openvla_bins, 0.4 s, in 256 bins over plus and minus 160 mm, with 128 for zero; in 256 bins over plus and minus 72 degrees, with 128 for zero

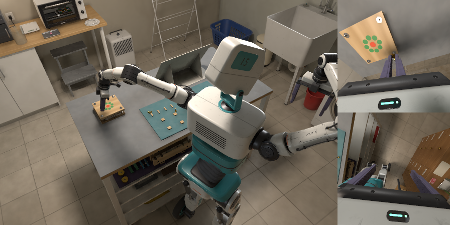R 662 -30 1243, 4 70 72, 73 47 -49, 128. L -424 -27 1654, -23 74 63, 32 67 -67, 12. Base. Camera 2132, -4 -70 -72

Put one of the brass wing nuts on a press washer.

128 128 128 128 128 128 255 127 137 136 128 126 126 0 128 128 128
